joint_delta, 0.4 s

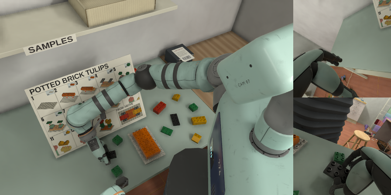R joints 56 35 -66 64 139 -103 -45, 404 -147 795, -34 -18 -92, -45 89 -1, 17, tips 14 19 91, 14 58 92, 5 38 53. L joints 63 54 -62 140 82 -121 132, 386 124 986, 0 0 -100, -100 0 0, 81, tips 13 10 103, 18 -89 104, 3 -90 105. Torso joints 283. Base. Camera 226 253 1630, 7 -66 -75, -99 -16 4

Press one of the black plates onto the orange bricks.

R476620494672507477530485t500511495i502488495m500500500
